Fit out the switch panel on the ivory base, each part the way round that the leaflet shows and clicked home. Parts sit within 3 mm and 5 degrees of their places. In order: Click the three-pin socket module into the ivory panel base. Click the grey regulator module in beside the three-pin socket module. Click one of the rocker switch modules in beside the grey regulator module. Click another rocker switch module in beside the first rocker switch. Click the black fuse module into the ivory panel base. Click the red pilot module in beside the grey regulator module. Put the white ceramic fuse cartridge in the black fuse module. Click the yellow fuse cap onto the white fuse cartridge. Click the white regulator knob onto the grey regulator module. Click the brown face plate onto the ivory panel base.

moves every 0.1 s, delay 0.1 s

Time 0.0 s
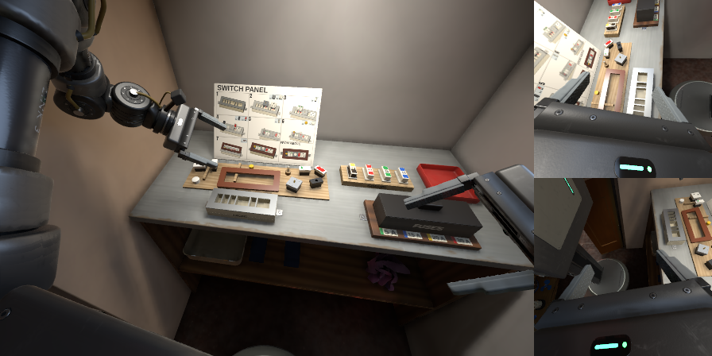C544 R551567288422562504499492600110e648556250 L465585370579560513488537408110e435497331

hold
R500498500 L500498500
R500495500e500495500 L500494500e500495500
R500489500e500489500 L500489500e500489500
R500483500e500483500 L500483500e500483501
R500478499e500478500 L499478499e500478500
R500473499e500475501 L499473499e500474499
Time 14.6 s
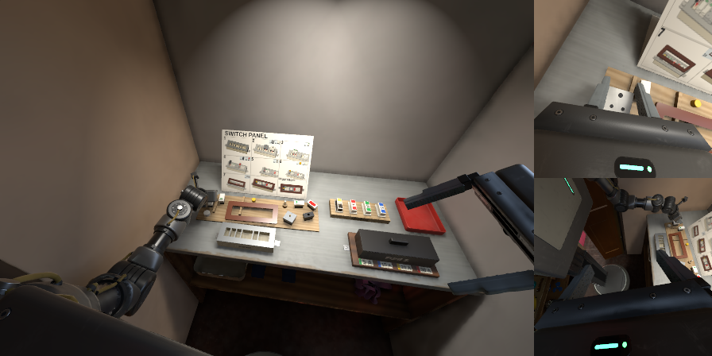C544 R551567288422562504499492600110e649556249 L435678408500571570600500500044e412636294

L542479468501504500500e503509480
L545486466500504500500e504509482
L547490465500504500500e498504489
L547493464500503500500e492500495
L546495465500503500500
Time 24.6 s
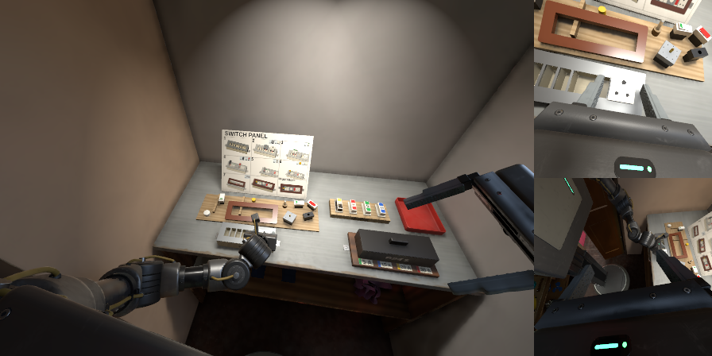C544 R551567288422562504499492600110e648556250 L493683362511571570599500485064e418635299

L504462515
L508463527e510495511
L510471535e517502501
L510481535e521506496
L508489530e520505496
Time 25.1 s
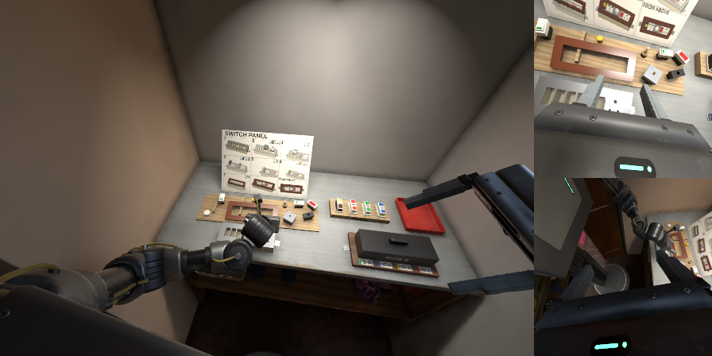C544 R551567288422562504499492600110e649556249 L496667371511571570599500485064e422632305

L506496521e515504497
L504498514e510502498
Le505501499
hold
L500500500
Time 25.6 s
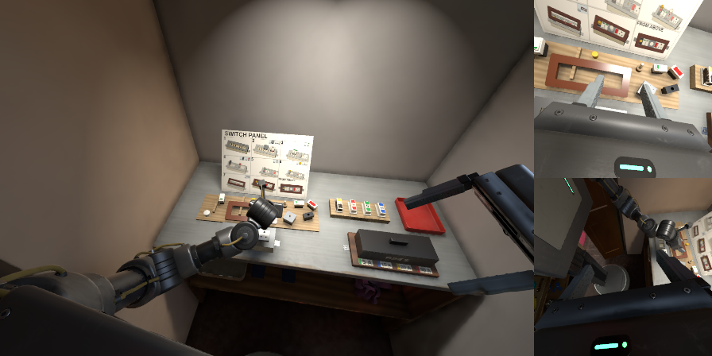C544 R551567288422562504499492600110e649556249 L499664381510571570599500485064e428634304

hold
hold
B503500504
B511500516
B523501533
L498503504500500500500 B535501548
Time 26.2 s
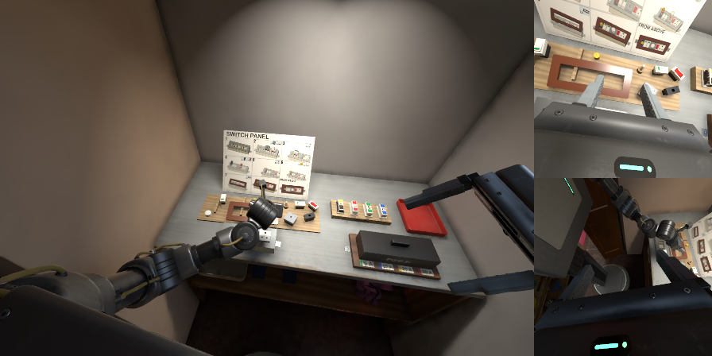C543 R551567288422562505499492600110e649556251 L499664381511571570599500485064e428634306

B543502558
R498502508 B548503566
L498502502 B548503568
L498499498 B546503563
B540502555
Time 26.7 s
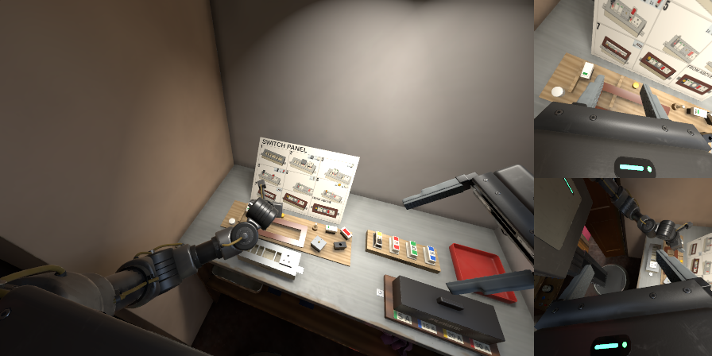C544 R550567288421562504499493600110e648556249 L498665380510571570599500485064e427634303

B532502544
R501499497 B521501529
L501498497
L502497496
hold
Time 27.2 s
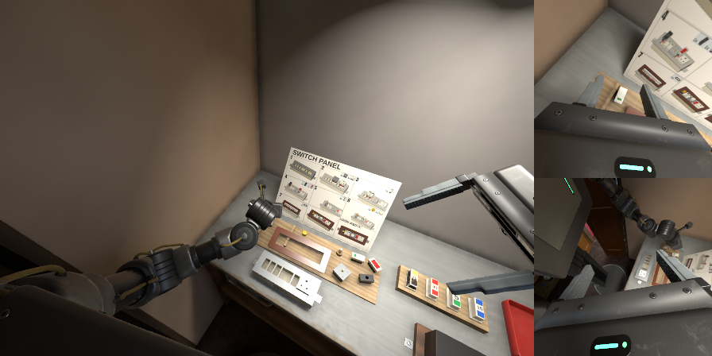C544 R551567288422562504499493600110e648556248 L499665380511571570599500485064e428634302

R500499495
hold
hold
hold
hold
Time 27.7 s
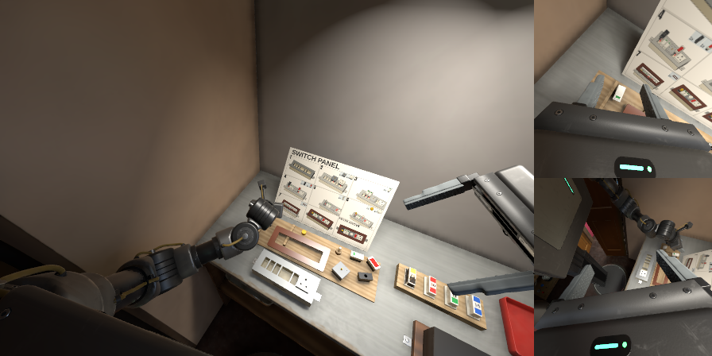C544 R551567288422562504499493600110e649556249 L499665380511571570599500485064e428634303

hold
hold
hold
R501510509500501500500
R502521516500503500500
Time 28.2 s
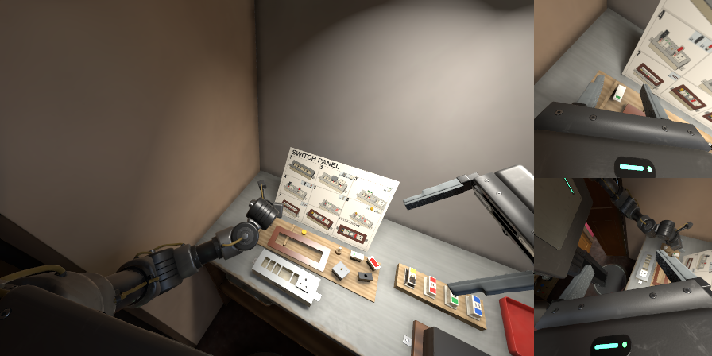C544 R551567288422562504499492600110e648556250 L499664381511571570599500485064e428634305

R504534523499507500500
R506544528499511499500
R507550531499514499500
R506553532499516499500
R506554531499516499500
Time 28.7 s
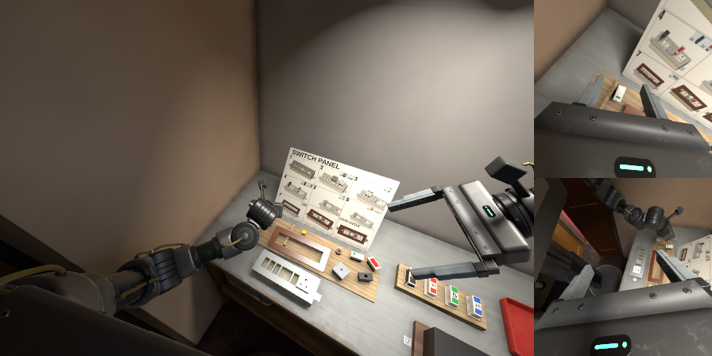C544 R553584299423562513512494599110e648566250 L499664381511571570599500485064e428634304

R506554529499516499500
R506554527499516500500
R505556526499516500460
R505557524499516499460
R505557522499516499460
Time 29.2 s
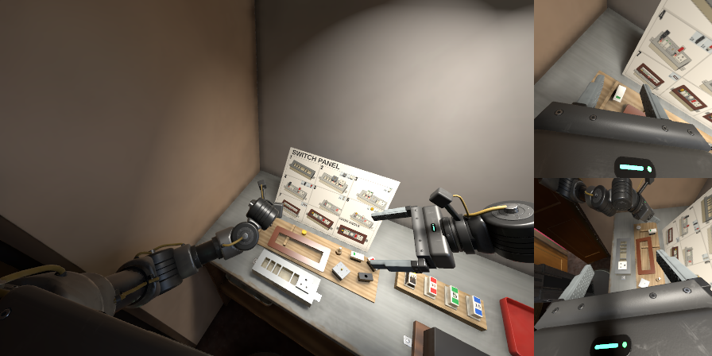C544 R556613314430563533539496592110e644585247 L499664381511571570599500485064e428634304

R505557521499516500460e491530490
R505557519499516500471e489531489
R505558517499516500500e487533488
R505559515499517500500
R505559513499517500500
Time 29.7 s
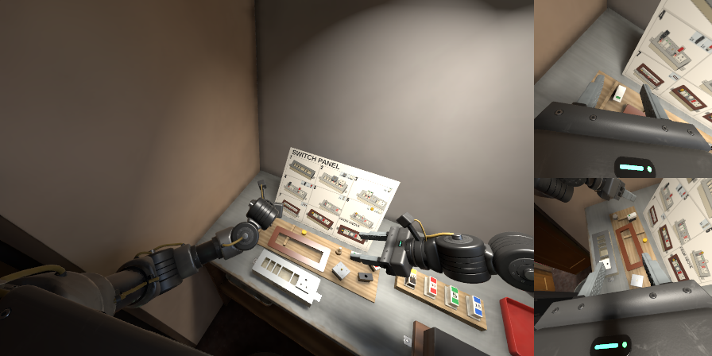C544 R559642324440565548562498579064e638600242 L499664381511571570599500485064e428634304

R504559511499516500500
R503558509499515500500
R502555507499514500500
R502547505500511500500
R502537503500508500500
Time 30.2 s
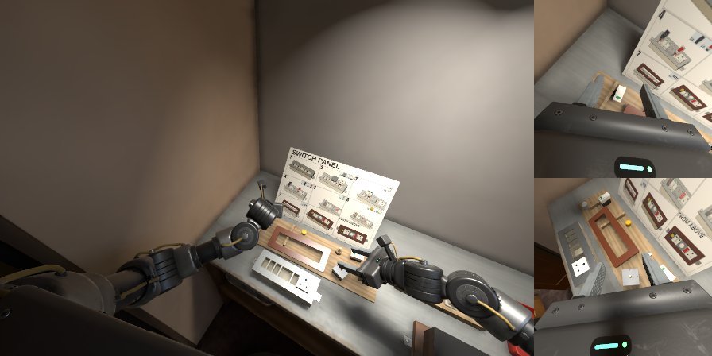C544 R560667328452566558578500563064e630613237 L499664381511571570599500485064e428634304

R501526502
R500518500
R500509500
hold
hold
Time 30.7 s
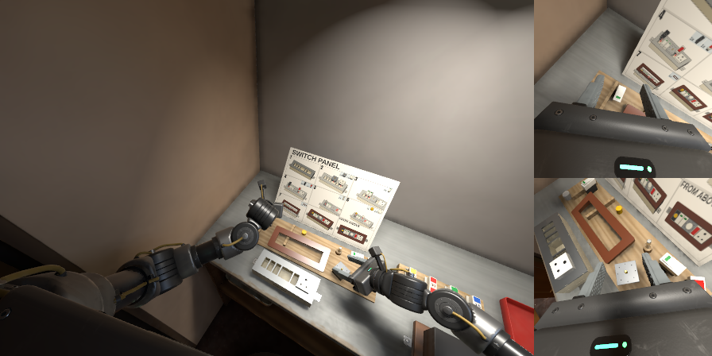C544 R561680329456566561582500558064e625619234 L499664381511571570599500485064e428634304

hold
hold
R500509499
R501517498501501500500
R501520498
R500516499501500500460
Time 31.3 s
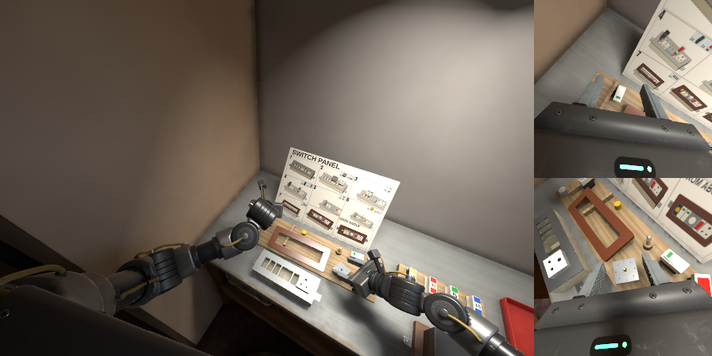C544 R561684328457565562582500557064e624621234 L499664381511571570599500485064e428634304

R500510500500500500460
R500505500500500500460
hold
R500500500500500500460
R500500500500500500490
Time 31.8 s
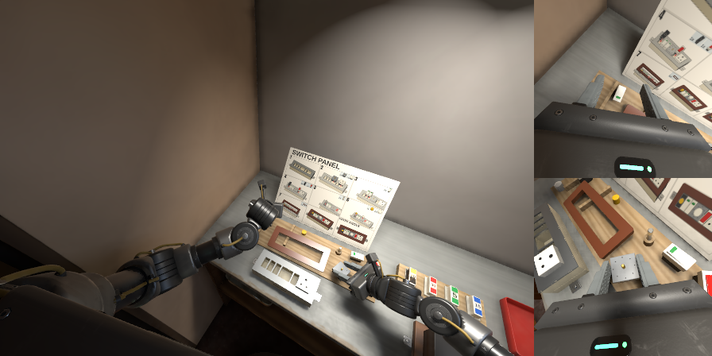C544 R561688328457565562582500557044e622622233 L499664381511571570599500485064e428634304

R500500500500500500490
R500500500500500500490
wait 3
R499490500
R496480499500498500500
R482471499500494500500
R466471497500490500500
R451476497500487500500
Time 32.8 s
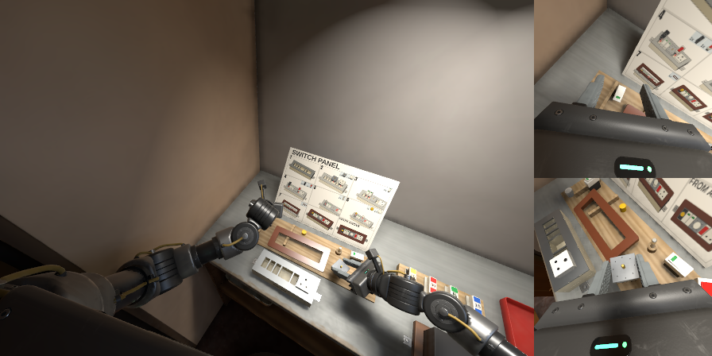C544 R556680328454565560579500561044e624620234 L499664381511571570599500485064e428634304

R444483496500486500500
R440489495499485500500
R439493495499485500500
R441497494499485500500
R445500495500486500500
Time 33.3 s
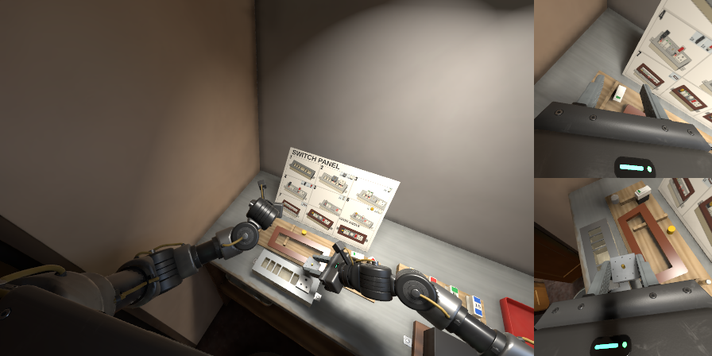C544 R529673326441565547563500578044e617623247 L499664381511571570599500485064e428634304

R454504496500489500500
R465507497500492500500
R480510498
R492510499
R499507499
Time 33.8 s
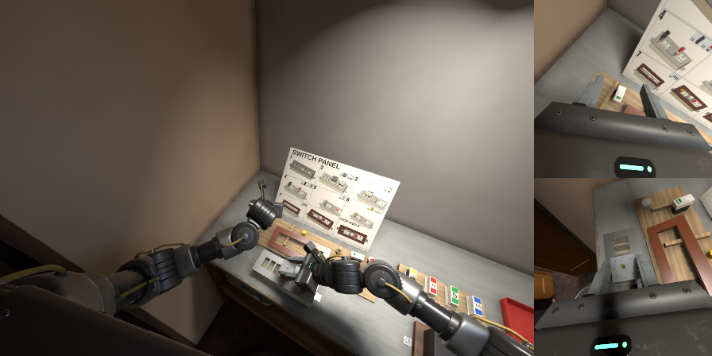C544 R511676325435566538551500586044e605626257 L499664381511571570599500485064e428634304

R501503499
hold
hold
hold
R500500500
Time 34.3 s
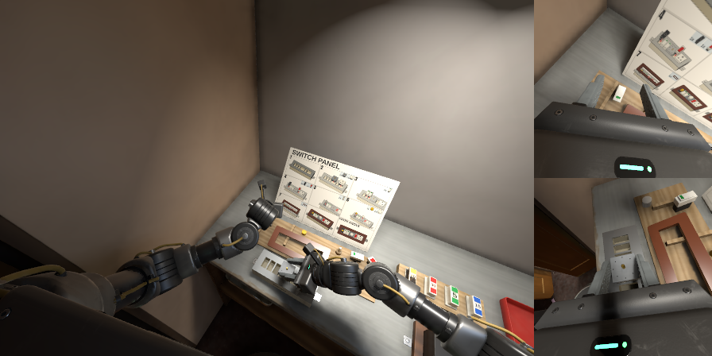C544 R511678324435566538551500586044e604627257 L499664381511571570599500485064e428634304

R499501499500499499500
R499503499
R499504499
R499505500
R499506500
R500506500
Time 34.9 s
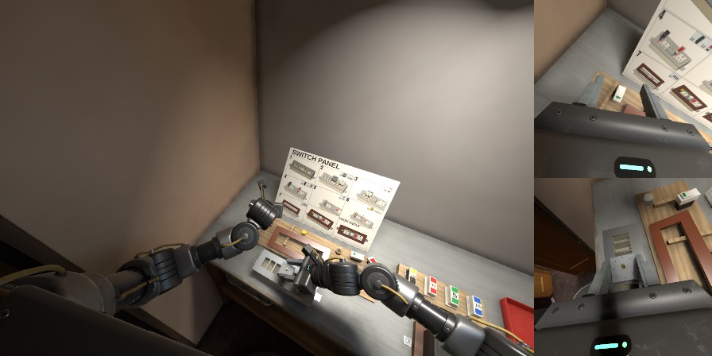C544 R511679324435566538550500587044e603627257 L499664381511571570599500485064e428634304

R500506499
R500506499
R500507499
R500507500
R500506500
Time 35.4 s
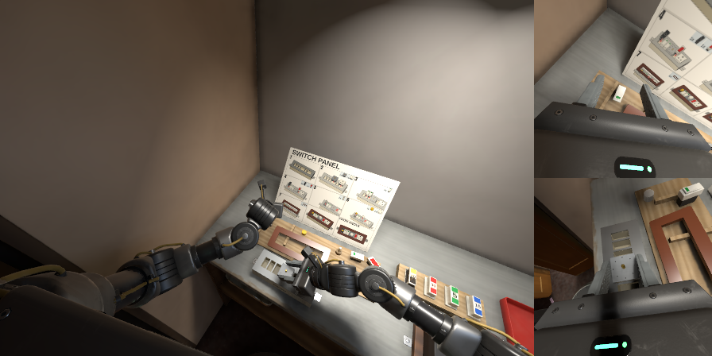C544 R511683324435566538550500587044e602628256 L499664381511571570599500485064e428634304

R501506500
R501506500
R501507499
R501510499
R501512499
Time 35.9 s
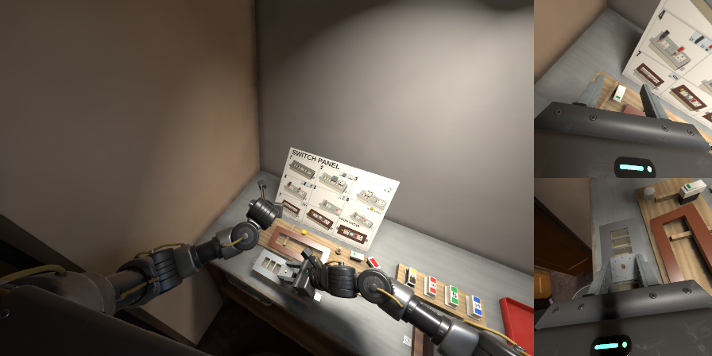C544 R511684325434565538550499587044e602629256 L499664381511571570599500485064e428634305

R501515499
R500516500
R500519500
R500501501499500498500
R500501501498500498500
